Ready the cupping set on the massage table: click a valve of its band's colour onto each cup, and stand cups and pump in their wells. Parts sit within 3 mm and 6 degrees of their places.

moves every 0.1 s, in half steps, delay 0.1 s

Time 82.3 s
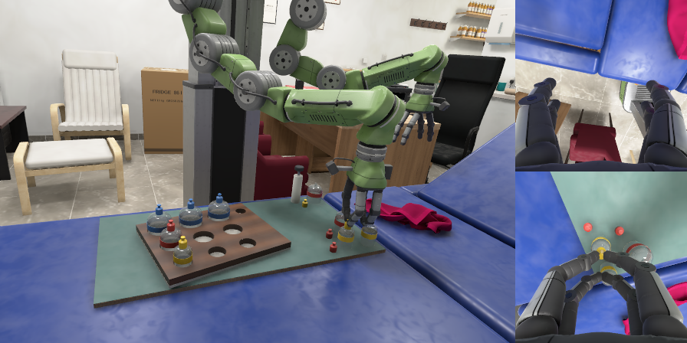C520 R564587422500600501491499600003t519491646i518510645m482506645r482496646e503525467 L637562530500600500416500446126t518574647i518426647m482426647r482574647e565520549

R492504505
R489480503500500500500
R479448496
R464424490497500498500
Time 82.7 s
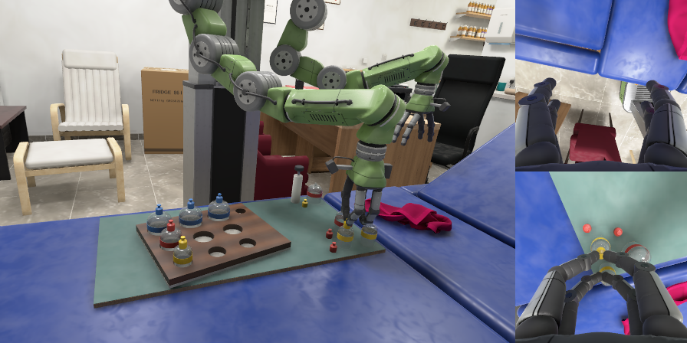C520 R564587423499600502490498600003t519491646i518510646m482506645r482496646e502525468 L637562530500600500416500446126t518574647i518426647m482426647r482574647e565521549

R432442484
R405474475
R391494468
R390500465
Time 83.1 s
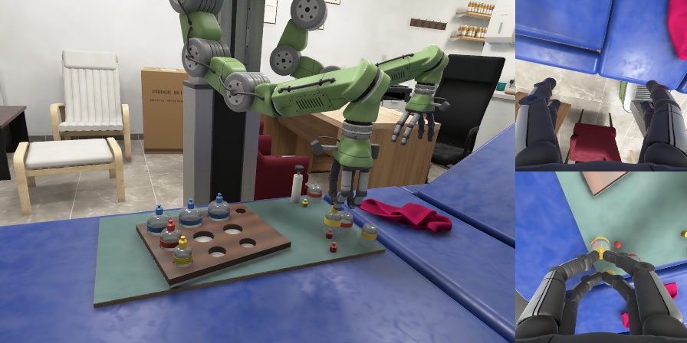C520 R552576419500600500491500600003t519491646i518510646m482506645r482496646e494527469 L637562530500600500416500446126t518574647i518426647m482426647r482574647e565520549

R392502466500500504500
R394500466498500508500
R395500469496500510500
R395502469496500510500
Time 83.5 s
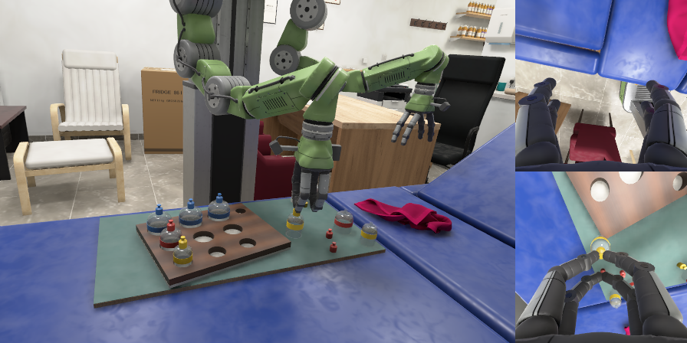C520 R530576412498600499491501600003t519491646i518510646m482506645r482496646e483530470 L637562530500600500416500446126t518574647i518426647m482426647r482574647e565520549

R397506470498500511500
R398508468499500509500
R405510472498500508500
R414512476496500510500
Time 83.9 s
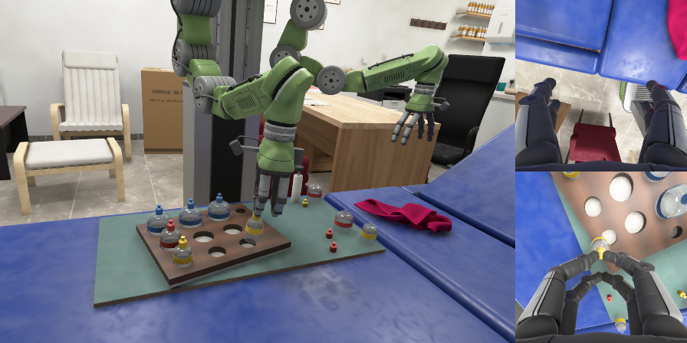C520 R509577405493600498490501600003t519491646i518510646m482506645r482496646e475530471 L637562530500600500416500446126t518574647i518426647m482426647r482574647e565520549

R436514482496500510500
R458516488496500510500
R478512494
hold
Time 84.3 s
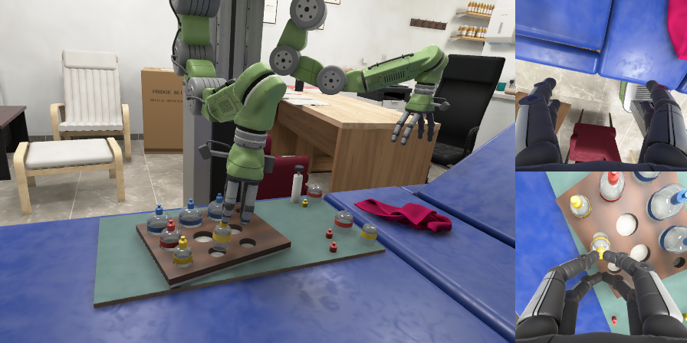C520 R495580401487599496490503599003t519491646i518510646m482506645r482496646e471532472 L637562530500600500416500446126t518574647i518426647m482426647r482574647e565520549

hold
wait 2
Ri500480490m500482491
R501498503
hold
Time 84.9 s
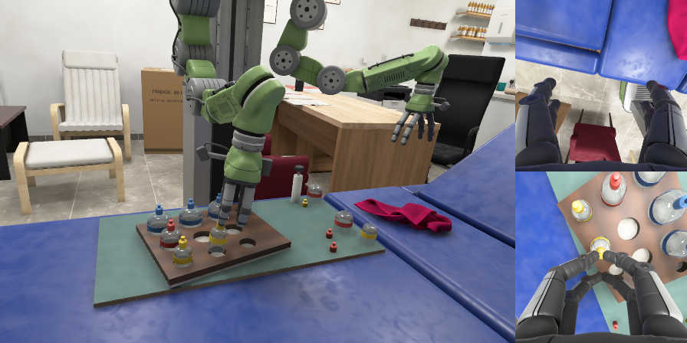C520 R494581401486599495490503599003t519491646i518510646m482506645r482496646e471532472 L637562530500600500416500446126t518574647i518426647m482426647r482574647e565520549

hold
hold
R499502502
R501506503
R501510503
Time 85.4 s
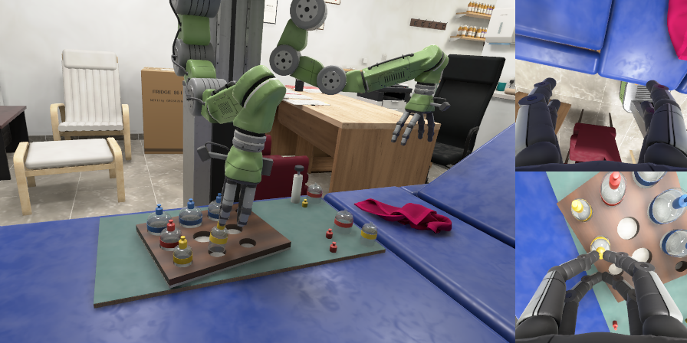C520 R495581401486599495490503599003t519491646i518510646m482506645r482496646e471532472 L637562530500600500416500446126t518574647i518426647m482426647r482574647e565520549

R502510504
R504508505
R502506504
R499506502502502497500
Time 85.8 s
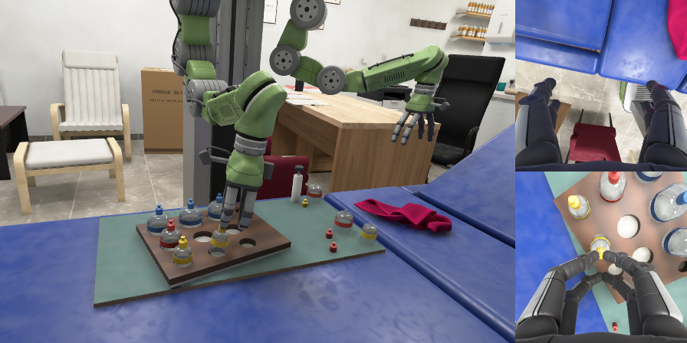C520 R495583401486599495490503599003t519491646i518510646m482506645r482496646e471533473 L637562530500600500416500446126t518574647i518426647m482426647r482574647e565520549

R494506499504502493500
R490504496505500489500
R486504496506500487500
R486502496507500485500
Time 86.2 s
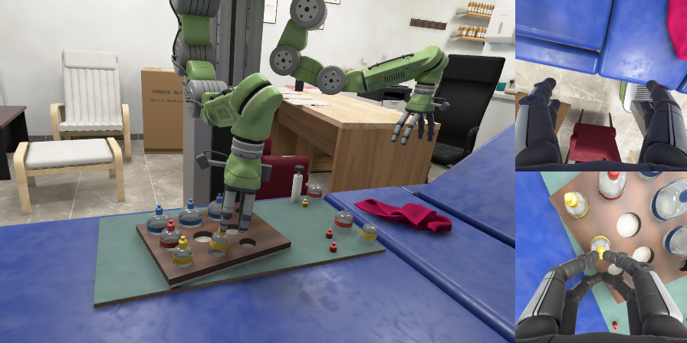C520 R495584401490599498491501600003t519491646i518510646m482506645r482496646e470534472 L637562530500600500416500446126t518574647i518426647m482426647r482574647e565520549

R488504497507500485500
R490504496506500487500
R492504498502500492500
hold
